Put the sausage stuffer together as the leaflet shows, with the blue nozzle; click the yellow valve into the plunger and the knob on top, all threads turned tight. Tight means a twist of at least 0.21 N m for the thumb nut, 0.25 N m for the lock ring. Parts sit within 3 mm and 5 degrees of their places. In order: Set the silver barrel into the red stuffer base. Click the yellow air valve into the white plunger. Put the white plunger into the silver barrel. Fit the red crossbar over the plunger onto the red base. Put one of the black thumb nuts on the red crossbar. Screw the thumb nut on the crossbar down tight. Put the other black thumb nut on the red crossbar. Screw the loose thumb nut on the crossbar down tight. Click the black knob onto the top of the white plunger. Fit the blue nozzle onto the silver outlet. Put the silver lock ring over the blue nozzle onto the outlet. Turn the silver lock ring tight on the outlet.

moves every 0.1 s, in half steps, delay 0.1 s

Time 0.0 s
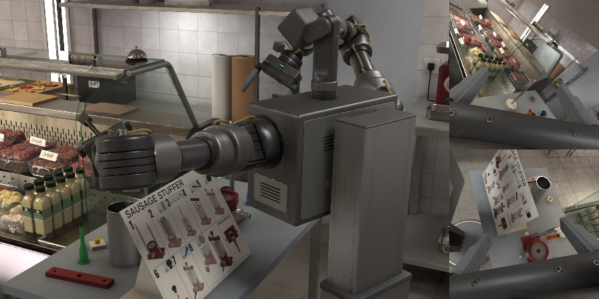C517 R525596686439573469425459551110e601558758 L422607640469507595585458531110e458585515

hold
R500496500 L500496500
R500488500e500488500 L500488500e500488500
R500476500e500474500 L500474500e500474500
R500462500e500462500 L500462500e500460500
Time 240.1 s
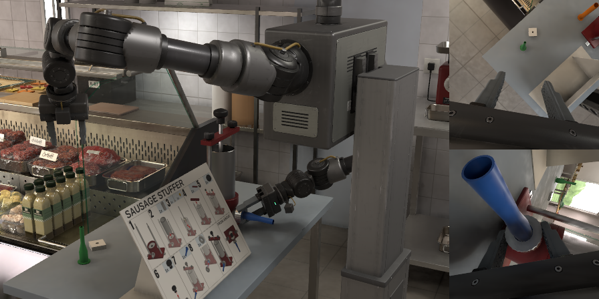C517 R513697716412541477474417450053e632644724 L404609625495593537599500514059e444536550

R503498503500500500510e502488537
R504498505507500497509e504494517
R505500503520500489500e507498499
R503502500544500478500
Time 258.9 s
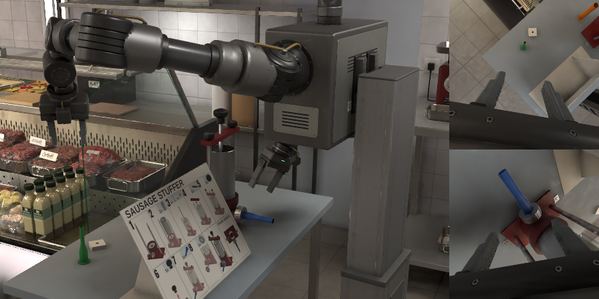C517 R529675720453588490435458436085e609629765 L404609625495593537599500514059e444536550

R499500498
hold
hold
hold
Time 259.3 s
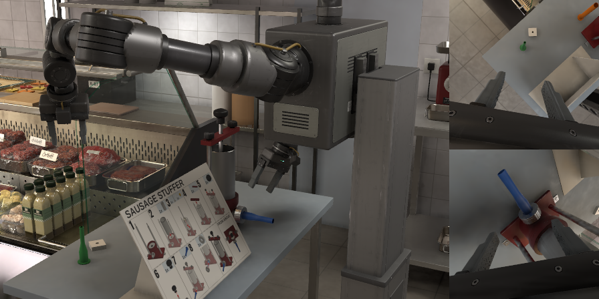C517 R529676719453588490436458436085e609629764 L404609625495593537599500514059e444536550

hold
hold
hold
hold
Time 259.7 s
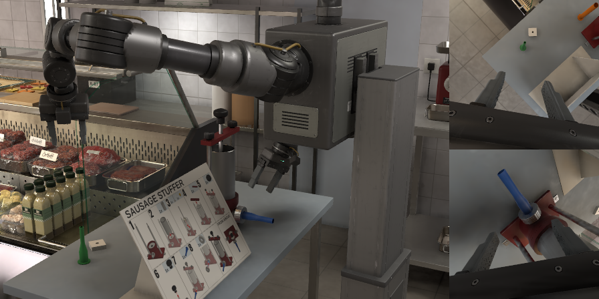C517 R529676719453588490436458436085e609629764 L404609625495593537599500514059e444536550

done
